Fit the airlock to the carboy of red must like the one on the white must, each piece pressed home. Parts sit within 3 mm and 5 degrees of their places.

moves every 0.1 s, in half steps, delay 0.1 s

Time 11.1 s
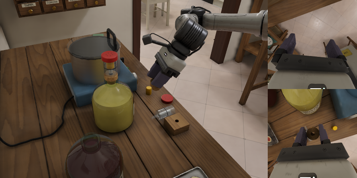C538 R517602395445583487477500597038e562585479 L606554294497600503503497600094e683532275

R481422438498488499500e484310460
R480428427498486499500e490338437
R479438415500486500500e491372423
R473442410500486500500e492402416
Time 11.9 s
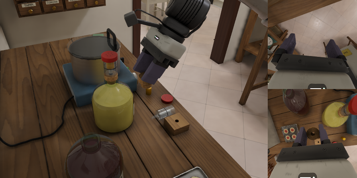C538 R506575359450583477458500591038e556528450 L606554294497600503503497600094e683532275

R446496408499488502500
R439506413500488500500
R433520424500490500500
R434528435499492502500e482540418
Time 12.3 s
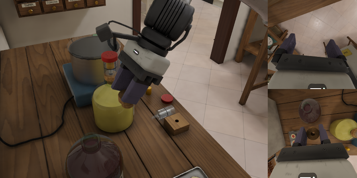C538 R494575339453584472450500587038e553524427 L606554294497600503503497600094e683532275

R446530455
R461526475
R475516490
R484510497
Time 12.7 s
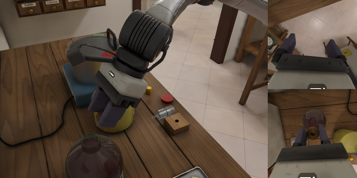C538 R484580330453583471448501585038e551532412 L606554294497600503503497600094e683532275

R490506500
hold
hold
hold
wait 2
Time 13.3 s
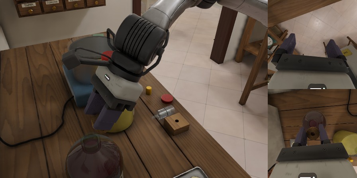C538 R482581330453583471448500585038e550533410 L606554294497600503503497600094e683532275

hold
R499500502
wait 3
R485502490
R470506480
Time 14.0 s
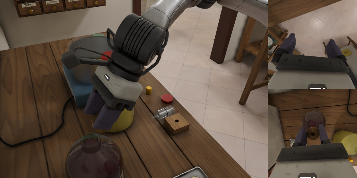C538 R482581330453583471448500585038e550533410 L606554294497600503503497600094e683532275

R471510479502500501500
R480512486
R489512494
R497510497
